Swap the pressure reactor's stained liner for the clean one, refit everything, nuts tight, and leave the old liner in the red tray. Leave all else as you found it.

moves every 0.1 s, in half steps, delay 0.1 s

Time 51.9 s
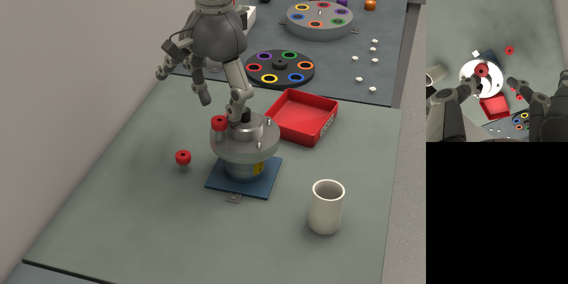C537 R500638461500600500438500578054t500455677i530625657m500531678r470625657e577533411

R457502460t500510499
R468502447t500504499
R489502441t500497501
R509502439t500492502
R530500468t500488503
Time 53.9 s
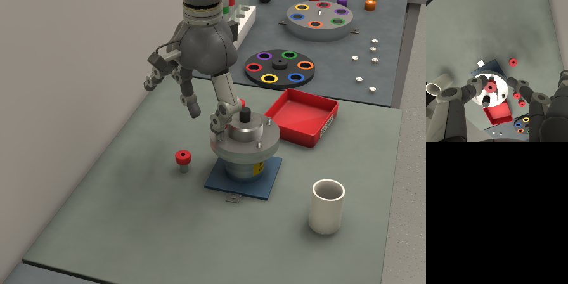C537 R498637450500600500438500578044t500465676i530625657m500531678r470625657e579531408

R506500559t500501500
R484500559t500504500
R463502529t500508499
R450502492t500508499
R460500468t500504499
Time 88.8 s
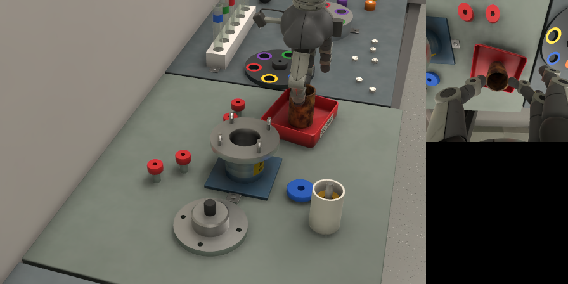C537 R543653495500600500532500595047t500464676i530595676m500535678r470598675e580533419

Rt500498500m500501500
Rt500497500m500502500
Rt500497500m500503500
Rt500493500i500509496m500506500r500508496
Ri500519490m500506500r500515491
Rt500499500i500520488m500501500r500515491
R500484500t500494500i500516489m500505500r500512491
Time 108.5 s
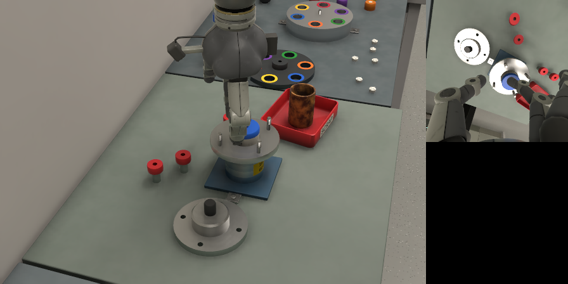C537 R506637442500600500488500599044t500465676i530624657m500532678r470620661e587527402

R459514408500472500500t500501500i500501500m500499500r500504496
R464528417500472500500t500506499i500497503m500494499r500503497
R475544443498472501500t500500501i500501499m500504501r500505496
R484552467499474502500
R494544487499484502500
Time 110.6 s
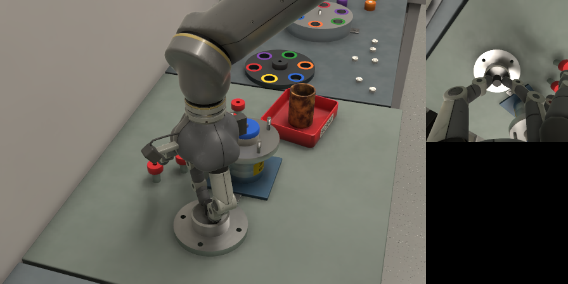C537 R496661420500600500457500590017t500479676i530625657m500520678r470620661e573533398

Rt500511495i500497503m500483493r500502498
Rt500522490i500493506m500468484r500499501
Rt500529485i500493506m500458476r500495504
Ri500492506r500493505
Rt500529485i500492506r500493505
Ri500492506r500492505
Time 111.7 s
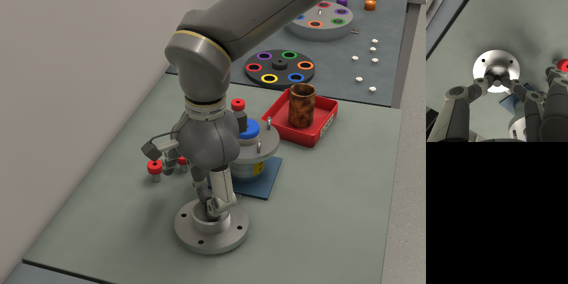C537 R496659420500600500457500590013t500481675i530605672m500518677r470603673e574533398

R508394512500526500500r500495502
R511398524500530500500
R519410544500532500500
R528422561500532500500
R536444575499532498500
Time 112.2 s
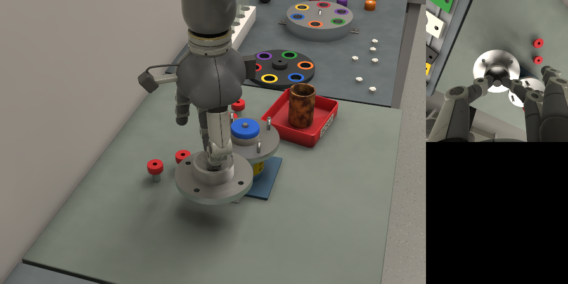C537 R499634426499600500481500598013t500481675i530599675m500518677r470596675e586527397

R538464583499532498500
R536478583500532500500
R534484575500532500500
R530492562500532500500
R522498548502530499500
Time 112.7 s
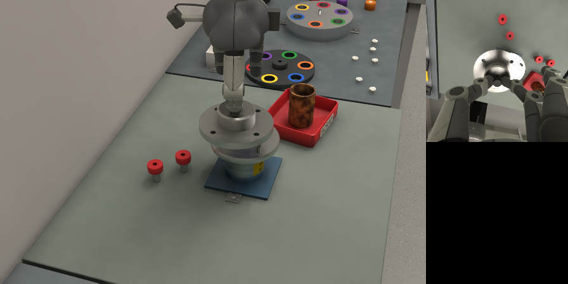C537 R510626449500600499516501599013t500482675i530599675m500518677r470596676e591526402

R512504528502522499500
R505508511500516500500
R502506501
R502498499502502499500
hold
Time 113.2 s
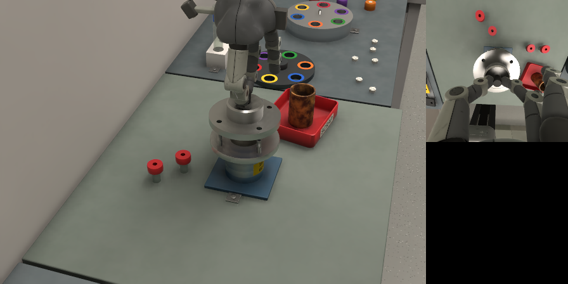C537 R512629455500600499531501595013t500482675i530599675m500518677r470596676e589527403

hold
hold
R500498500
R500506500500502500500
R500506500
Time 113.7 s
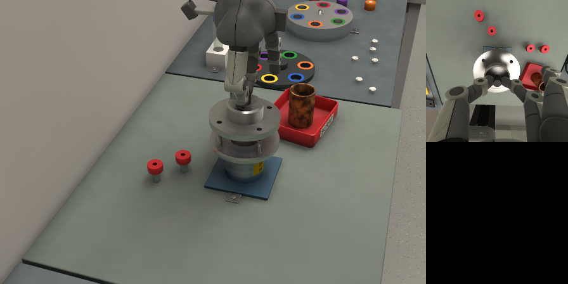C537 R512630455500600500531500595013t500482675i530599675m500518677r470596676e589527403

R502502499
R502498499
R502496499
R500496500
R500496500
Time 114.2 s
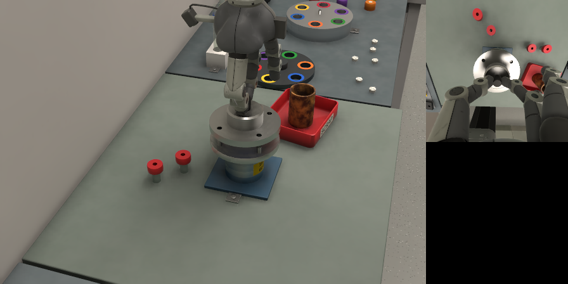C537 R512633455500600500532500595013t500482675i530599675m500518677r470596676e588527403

R501498498
R501498498
hold
hold
R502492499
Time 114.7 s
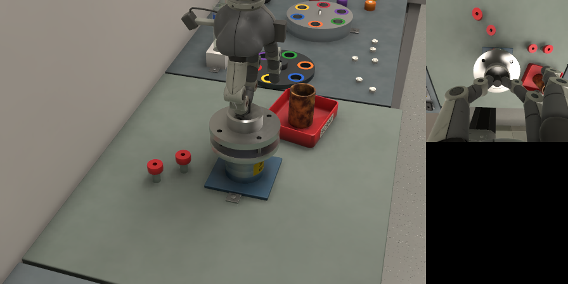C537 R512634455500600500532500595013t500482675i530599675m500518677r470596676e588527403

hold
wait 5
R501500498
R501508498
R502512499
R502510499
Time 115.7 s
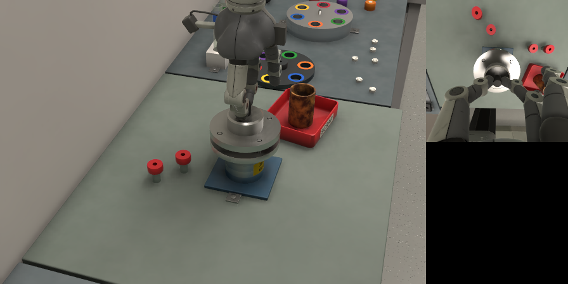C537 R512636455500600500532500595013t500481675i530599675m500517677r470596676e587527403

R500506500
R500498500
R502494499
R502494499
hold
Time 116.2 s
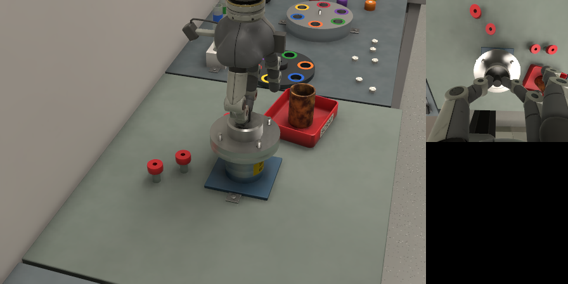C537 R512639455500600500532500595013t500481675i530599675m500518677r470596676e586528403

hold
R502500499t500515494m500477490
Rt500499500m500499500
R502498499t500498500m500501500
Rt500498500m500502500
Rt500497500m500503500
Rt500492500i500507496m500507500r500508496
Rt500492500i500514491m500507500r500516491
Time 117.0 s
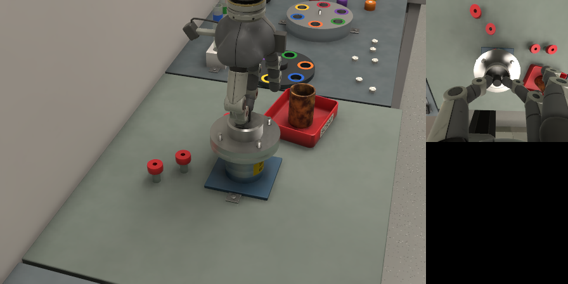C537 R512639455500600500532500595020t500478676i530599675m500521678r470596676e586528403

Ri500515491m500505500r500517490
Ri500514490r500516490
R500496500t500496500i500512490m500504500r500512491
R500480500t500493500i500509492m500507500r500509493
R498462499500498500500i500506495r500506495
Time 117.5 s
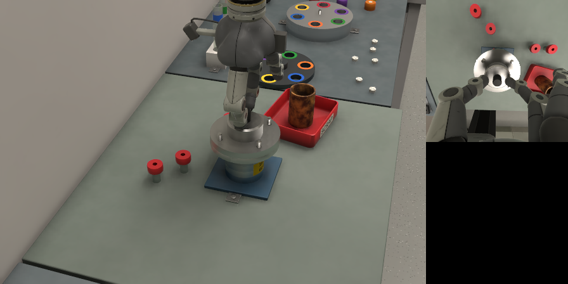C537 R512638455500600500532500595035t500470676i530618662m500528678r470618662e586528403

R489460499500492500500
R479472498500484500500r500501499
R456492498500478500500
R434510496500478500500t500499500
R419526494499478498500r500502498
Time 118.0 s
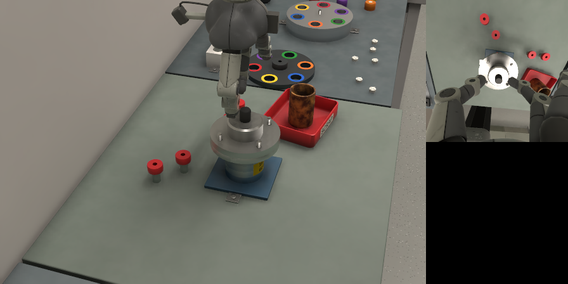C537 R505631454500600500519500598047t500464676i530624657m500534678r470623659e582530404

R413534494500476500500e423540508
R413540494499476502500
R415544493501478502500
R422546495501478502500
R432548495501478502500
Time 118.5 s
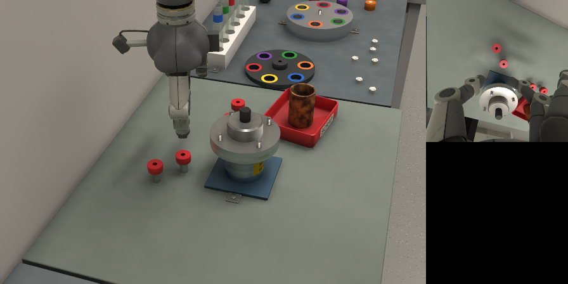C537 R483640452501600500499500600048t500463676i530624657m500534678r470623659e564540407

R451548497501478502500
R468546499501478502500
R486534502
R496524501
R502512499501500502500
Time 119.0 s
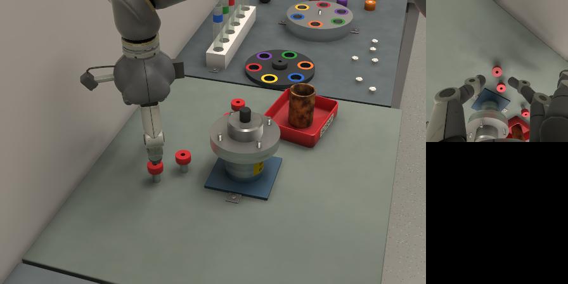C537 R471653452501600500480500598048t500463676i530624657m500534678r470623659e553549410

R500504500
R500500500
hold
hold
R500514500t500504500m500496500r500502498
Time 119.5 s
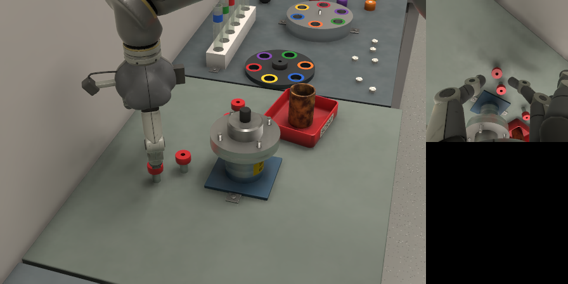C537 R471655452500600500480500598048t500463676i530624657m500534678r470623659e553550410

R500530500t500505500m500495500
R500540500t500505500
R501538502t500505500m500495500
R500528500t500505500m500495500
R500516500t500505500m500495500
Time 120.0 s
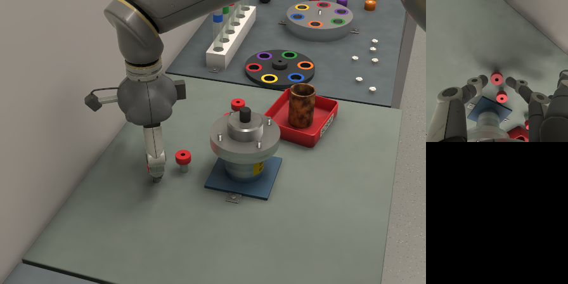C537 R471664452500600500480500598034t500470676i530624657m500527678r470622660e550553411

R500508500t500505500m500495500
R500504500t500505500m500495500
Rt500505500m500495500
Rt500503499m500496499
R500502500t500507497i500495504m500488495r500499500
Rt500512495i500493506m500480492r500495504
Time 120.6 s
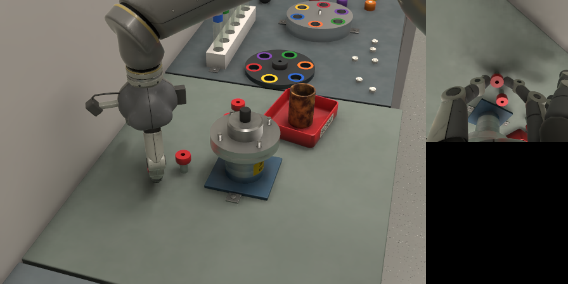C537 R471665452500600500480500598025t500475676i530624657m500523678r470622660e550553411

Rt500514495i500492506m500479492r500493506
Ri500492506m500479492r500494504
Ri500492506r500495503
Ri500492505r500495503
Ri500492505r500492505
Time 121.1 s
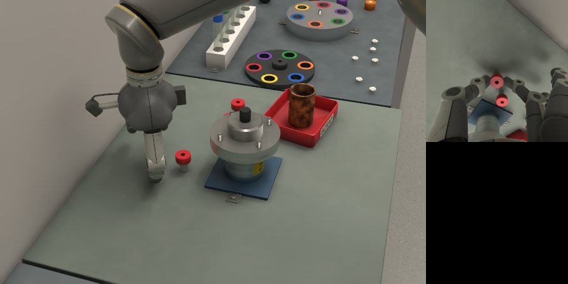C537 R471665452500600500480500598023t500475675i530610668m500522677r470610669e550553411

Ri500492505r500492505
Ri500492505r500493504
Ri500492505
R501490502500494500500
R504470501500488500500r500497501
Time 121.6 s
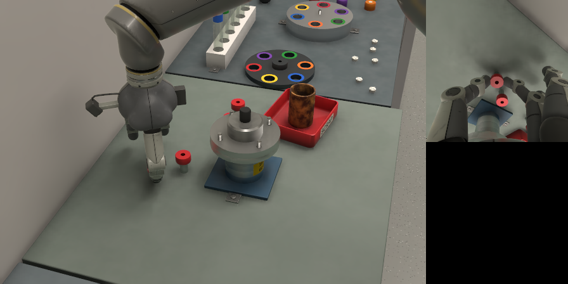C537 R471664452500600500479500598023t500475675i530599675m500522677r470601674e550553411

R518446499500480500500
R543428496500470500500r500497501
R561422495500464500500i500500499r500496502
R571424494499462498500
R575430493499462498500i500499500
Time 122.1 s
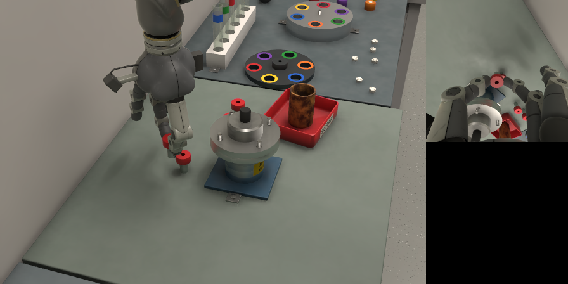C537 R481648451499600501455499589023t500475675i530597675m500522677r470596676e561543410

R573436494499462498500i500497501
R567446493499462498500
R555462495499464498500
R538482495499468498500
R520502498499476498500
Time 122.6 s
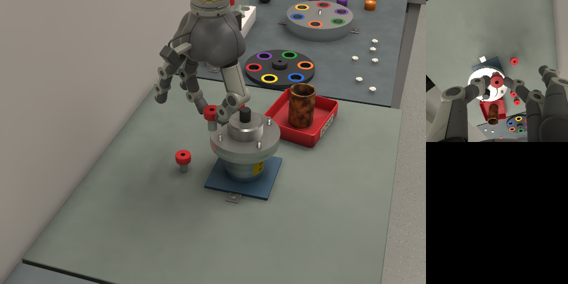C537 R499634449499600500426499568023t500475675i530595676m500522677r470595677e581530407

R508510500499486498500
R502508501
R502502501499500498500
R500500500
hold
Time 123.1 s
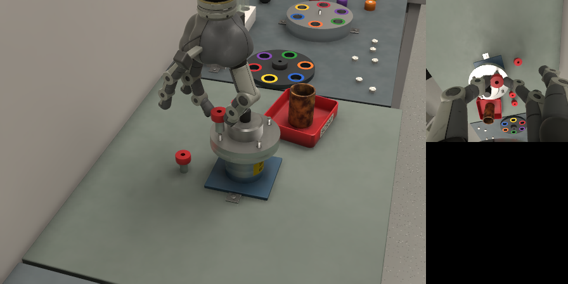C537 R501635449500600500420500561023t500475675i530595676m500522677r470595677e583530407

hold
hold
R500504500
R500508500
R502510499
R502508499
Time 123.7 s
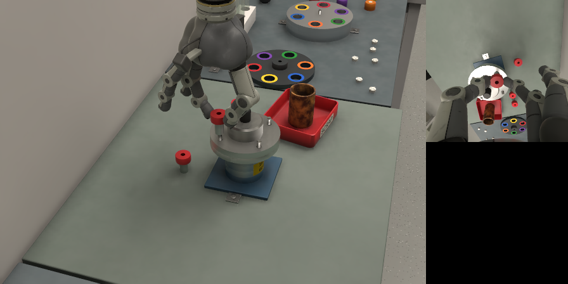C537 R501636449500600500421500561023t500475675i530595676m500522677r470595677e582530407

R500508500
R500510500
R500510500
R500508500500504500500
R500504500500528500500
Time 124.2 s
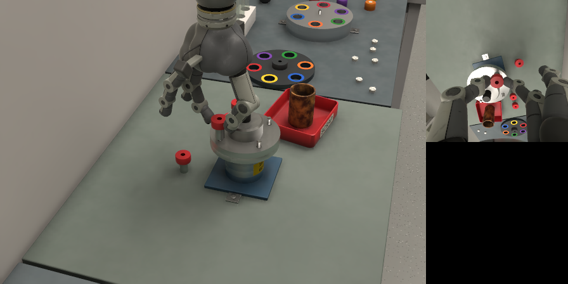C537 R501639449500600500421500561023t500475675i530595676m500522677r470595677e582530407

R500502500500548500500
R499502498500534500500
R499502498500512500500
hold
hold
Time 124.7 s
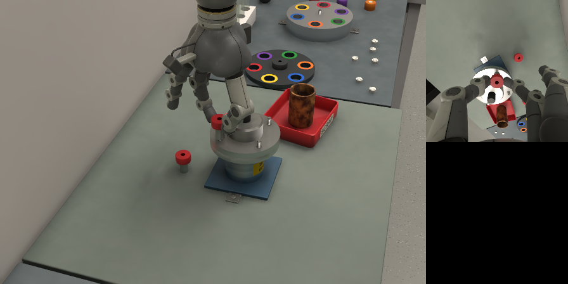C537 R501639449500600500438500578025t500475675i530595676m500523678r470595677e581530407

Rt500507498m500489497
R500500500t500499500m500499500
Rt500498500m500501500
R498498501t500497500m500502500
R497496503t500497500m500503500
R491494507t500494500i500509496m500507500r500509496
R473494508t500493500i500519490r500517491
R451496512t500494500i500520488m500505500r500517490
R442498521t500497499i500516489r500513491
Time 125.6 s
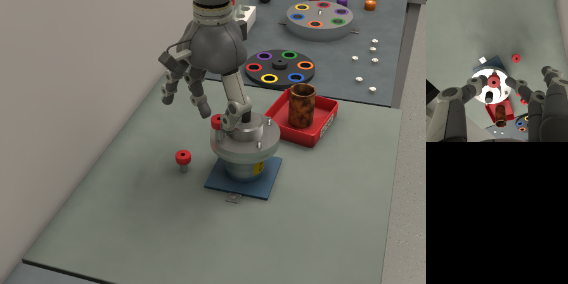C537 R498638450500600500438500578040t500466676i530604672m500529678r470603673e579531407

R449500533t500502499i500512491r500511492
R489500541t500504499i500509493r500511491
R528500538t500504500r500508493
R548500528t500503500i500502498
R557500519r500505496
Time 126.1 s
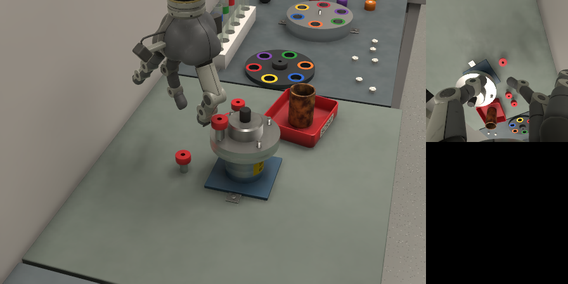C537 R491638458500600500438500579036t500472674i530624658m500531678r470621661e573535411

R558500492t500491503
R552502470t500489503i500503497
R514502456t500486503r500501499
R473504456t500489502
R455504475t500497501
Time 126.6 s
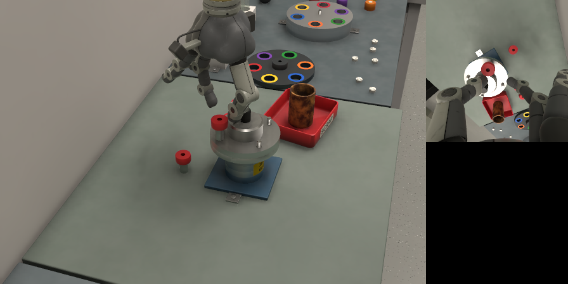C537 R502637455500600500438500578042t500466676i530622659m500531678r470625657e581531409

R454504492t500503500
R449504511t500507499
R449504525t500510499
R486502537t500511498
R529500537t500509499
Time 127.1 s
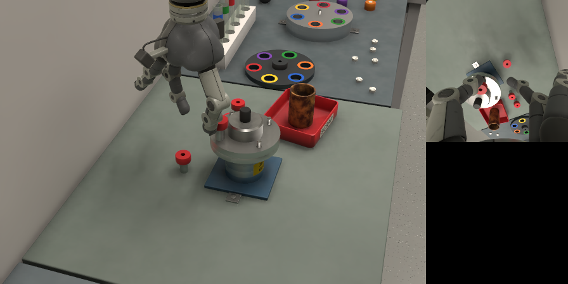C537 R489639455501600500438500578046t500463677i530622659m500531678r470625657e571536411

R547496526t500503499
R552498514
R555500495t500490502
R554502476t500487503
R516502460t500484504
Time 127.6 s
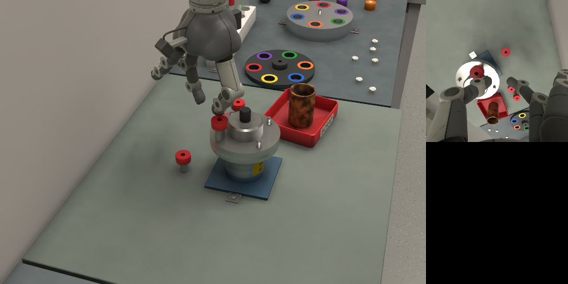C537 R499638460500600500438500579031t500477673i530622659m500531678r470625657e578533411

R471504458t500487503
R453506474t500496501
R453506489t500503500
R450502508t500508499
R451500525t500510499
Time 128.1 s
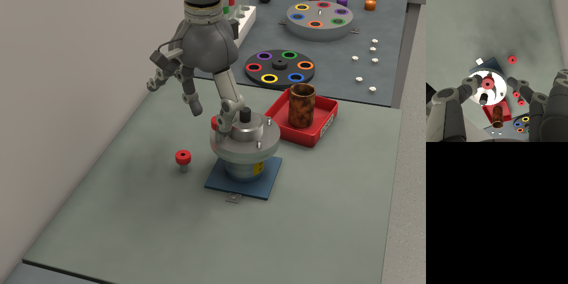C537 R495638451501600500438501578052t500457677i530622659m500531678r470625657e576533409

R486502537t500512498
R530500539t500509499
R547496526
R552498514t500496501
R554502493t500491502
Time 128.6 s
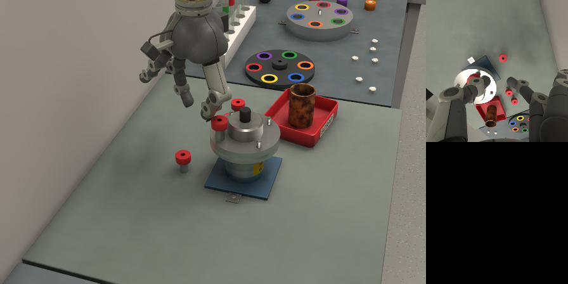C537 R493638459500600500438500578033t500476674i530622659m500531678r470625657e574535412

R553502474t500488503
R516502460t500484504
R470504461t500486503
R453506474t500494501
R453508489
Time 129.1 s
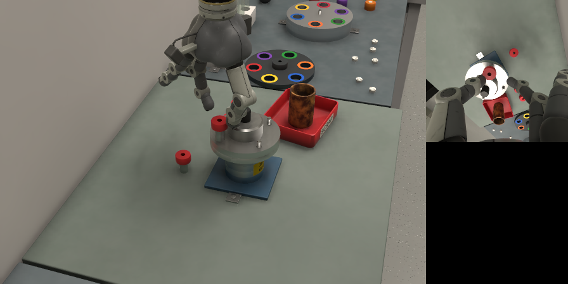C537 R500638454500600500438500578048t500461677i530622659m500531678r470625657e579532409

R448504509t500507499
R448502523t500510499
R487502535t500512498
R529500537t500509498
R532496526
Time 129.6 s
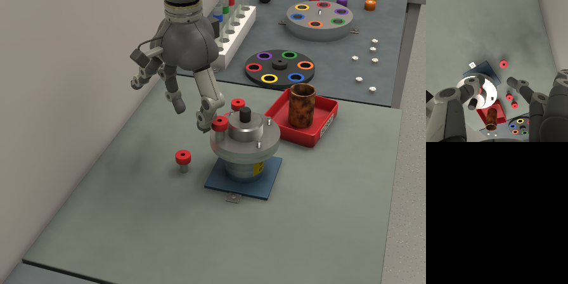C537 R489639456501600500438501578044t500464676i530623659m500531678r470625657e571536411

Rt500496501
Rt500493502
Rt500492502
R508504498t500490503
R520502498t500489503
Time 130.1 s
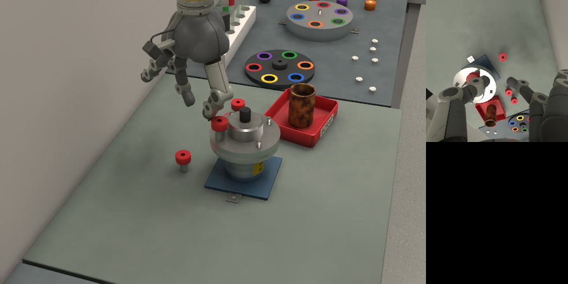C537 R493638459500600500438500578035t500473674i530623659m500531678r470625657e573535412

R535500498t500488503
R552500487t500485504
R555502474t500482504
R515504458t500481504
R470504461t500490501
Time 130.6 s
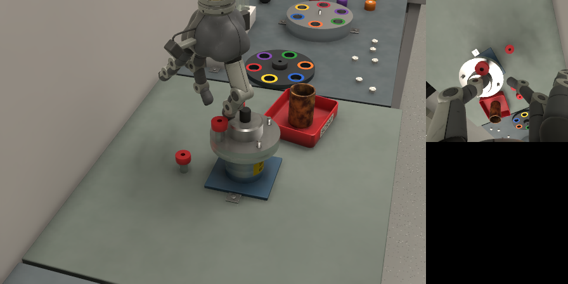C537 R502638458500600500438500578042t500467676i530623659m500531678r470625657e580531410

R455504473t500503499
R456502485t500509498
R449500504t500512498
R445500526t500512498
R476500553t500511498
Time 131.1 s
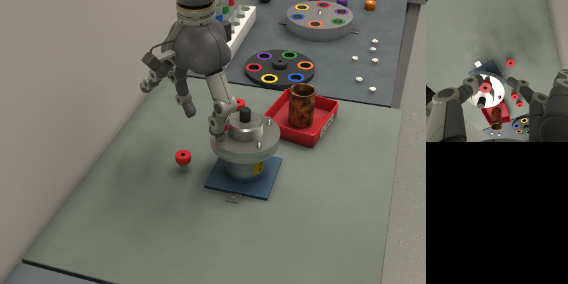C537 R491639452500600500438500578049t500460677i530623659m500531678r470625657e573535409

R518500562t500504499
R547496534t500499500
R559496495
R563496473
R557500465t500494502
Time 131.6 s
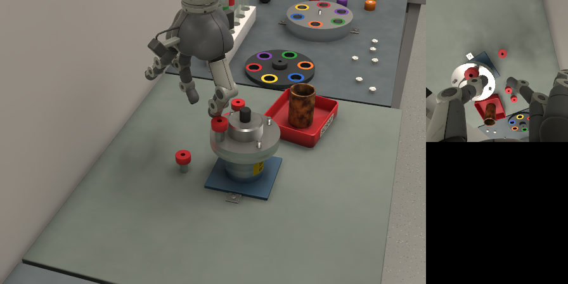C537 R496638461500600500438500578037t500472674i530623659m500531678r470625657e575534412

R514500456t500491503
R469504459
R452504472t500498500
R449504488t500503499
R443504510t500506499
